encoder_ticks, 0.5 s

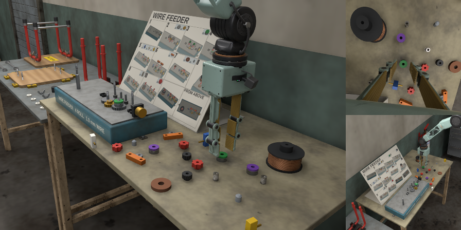R joints 4 55 81 0 44 -91, 943 -68 871, 0 0 -100, -100 5 0, 50. Torso joints 157. Base. Camera 309 -644 1308, 57 73 -38, 79 -61 1
2097,2676,2973,2050,2543,1008,50,157,0,0,2048

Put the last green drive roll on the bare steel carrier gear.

2096,2691,2975,2050,2525,1008,50,157,0,0,2048
